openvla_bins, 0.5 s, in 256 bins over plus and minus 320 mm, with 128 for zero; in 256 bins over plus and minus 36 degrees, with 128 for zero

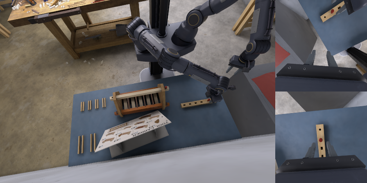R 499 47 874, 24 38 89, 15 89 -42, 38. L 613 -127 823, 10 42 90, -89 -37 27, 37. Base. Camera 947, -10 -41 -90

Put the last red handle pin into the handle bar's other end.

131 133 139 128 128 128 87 128 128 128 128 128 128 87 128 128 128
